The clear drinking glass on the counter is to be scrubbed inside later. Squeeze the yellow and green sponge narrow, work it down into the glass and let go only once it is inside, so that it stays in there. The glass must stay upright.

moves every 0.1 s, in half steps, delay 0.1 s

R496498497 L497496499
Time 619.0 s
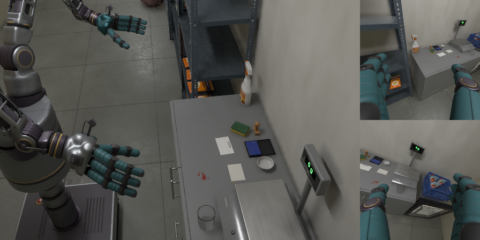C544 R454732434592539494513457411202t500381732i537616735m500616735r463616735e308611462 L427760703590531468468497405202t500620732i537383734m500383734r463383734e319638680

R497502499 L498500496
R497510499e504512498 L498508496e503514501
R499522498e502526499 L498520496e500526500
R498532496e502538499 L497532499e500538500
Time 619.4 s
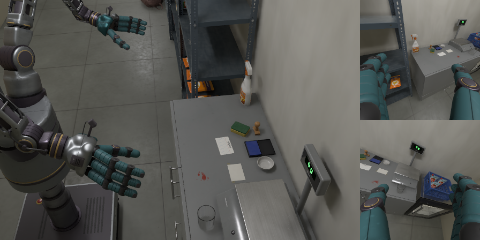C544 R454735434592539494513457411202t500381732i537616735m500616735r463616735e308614462 L427763703590531468467497405202t500620732i537383734m500383734r463383734e319641680

R496540497e506542495 L497538499e504544503
R496550497e514544491 L498548496e506550508
R497546499e510544493 L498544496e505548506
R499538498e504542498 L499538498e501544502
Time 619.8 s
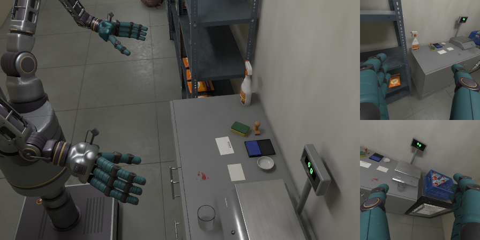C544 R454745434592539494513457411202t500381732i537616735m500616735r463616735e309623461 L427773703590531468467497406202t500620732i537383734m500383734r463383734e320651681

R496534497e502540499 L497534499e500540500
R496538497e504540498 L496536500e501540502
R496536497e504540498 L497534499e502540499
R498538496e504542498 L499536498e502540499
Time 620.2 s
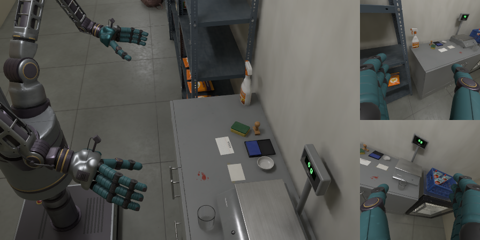C544 R454754434592539494513457411202t500381732i537616735m500616735r463616735e309632461 L427782703590531468467497405202t500620732i537383734m500383734r463383734e320659681

R498538496e503542496 L498536496e503542501
R496540497e503542496 L496538497e501542502
R497538499e504540498 L497536499e501542502
R497536499e502540499 L497536499e500542500
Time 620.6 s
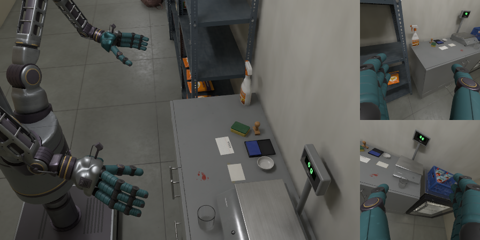C544 R454763434592539494513457411202t500381732i537616735m500616735r463616735e310641461 L427791703590531468467497405202t500620732i537383734m500383734r463383734e320668682

R497536499e502542499 L499536498e502542499
R497536499e500542500 L498534496e502542499
R498538496e502542499 L498536496e500542500
R499536498e502542499 L497536499e500542500
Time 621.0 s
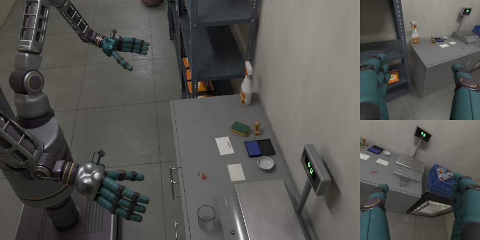C544 R454771434592539494513456411202t500381732i537616735m500616735r463616735e309649461 L427800703590531468467497405202t500620732i537383734m500383734r463383734e320677681

R497532499e497540504 L497530499e498538496
R497520499e494532505 L497518499e497528495
R496508497e496516502
hold
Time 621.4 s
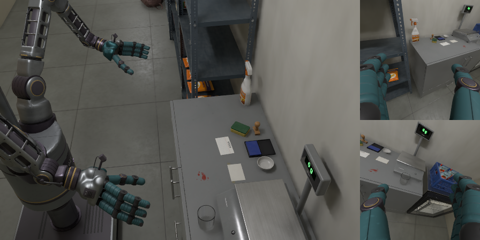C544 R454776434592538494513456411202t500381732i537616735m500616735r463616735e308656462 L427805703590531468468497405202t500620732i537383734m500383734r463383734e319683681

hold
hold
L499500498
hold
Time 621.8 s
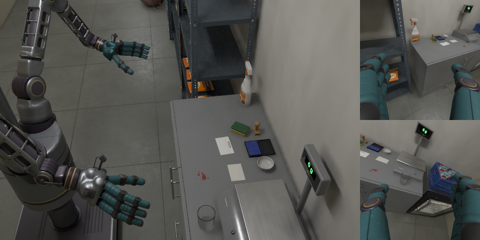C544 R454777434592539494513457411202t500381732i537616735m500616735r463616735e308656462 L427805703590531468467497405202t500620732i537383734m500383734r463383734e319683680

Li500495498r500495498
Li500481492r500481492
Li500471486r500471486
Li500469482r500469482
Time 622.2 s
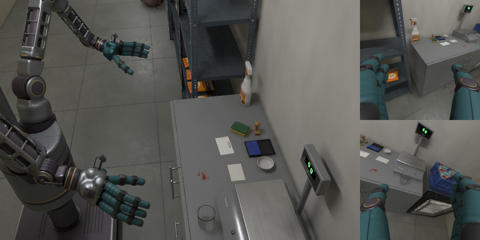C544 R454777434592539494513457411202t500381732i537616735m500616735r463616735e308656462 L427805703590531468468497405202t500620732i537365727m500383734r463365727e319683680

Li500479486r500479486
Li500481486r500481486
hold
hold
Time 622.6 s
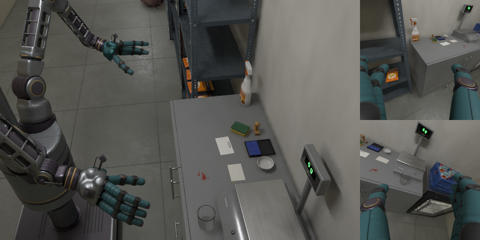C544 R454777434592539494513457411202t500381732i537616735m500616735r463616735e308656462 L427805703590531468468497405202t500620732i537340710m500383734r463340710e319683680

L509496476500502500500t500498500m500502500
L520498453501504502500t500493500m500507500
L536500427502506504500t500489500m500512500
R498498496 L545502412500508504500t500489500m500511500
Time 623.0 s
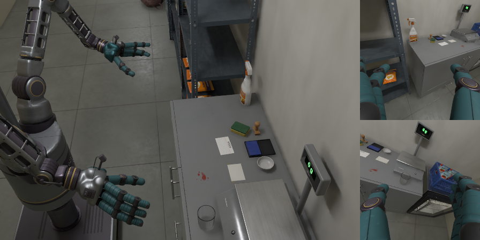C544 R454777434592539494513456411202t500381732i537616735m500616735r463616735e308656462 L431805694588532466465497406193t500612732i537336707m500391735r463336707e321681679

L552502404500510504500t500491500m500511500
L554502408500512504500t500493500m500511500
L555500412500510504500t500494500m500511500
L560500412501510506500t500494499m500511499
